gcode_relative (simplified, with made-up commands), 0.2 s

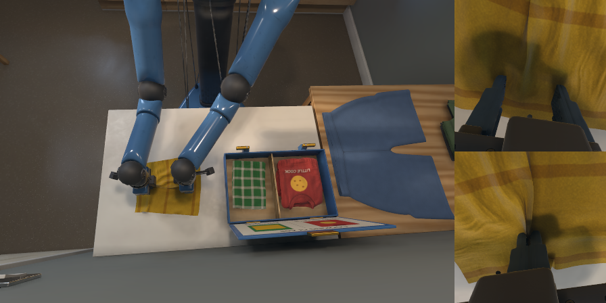R 579 -283 13, 0 -1 -100, 100 0 0, 3. L 577 -125 13, 0 -1 -100, -100 0 0, 56. Base. Camera 751 -48 947, -31 9 -95, 6 100 7

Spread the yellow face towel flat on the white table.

T1 G91 G1 X0.0 Y0.0 Z0.0 A0.0 B0.0 C0.0 S0.0
T2 G91 G1 X0.1 Y0.0 Z0.0 A0.1 B0.3 C0.0 S47.9
